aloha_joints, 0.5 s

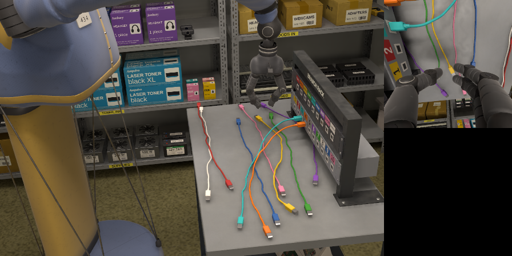R joints 106 8 -119 97 -60 15 -12, 717 99 92, -5 3 -100, -98 -19 5, 23, tips 0 -24 177, 15 22 178, -15 22 178. Torso joints 778. Base. Camera 883 -1335 802, -26 83 -49, 96 25 -7
[1.852, 0.138, -2.081, 1.700, -1.048, 0.266, -0.210, 0.15, 0.000, -0.024, 0.177, 0.015, 0.022, 0.178, -0.015, 0.022, 0.178, 0.778, 0.000, 0.000, 0.000]

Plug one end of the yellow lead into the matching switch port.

[1.855, 0.099, -2.167, 1.710, -0.945, 0.226, -0.626, 0.15, 0.000, -0.024, 0.177, 0.015, 0.022, 0.178, -0.015, 0.022, 0.178, 0.778, 0.000, 0.000, 0.001]
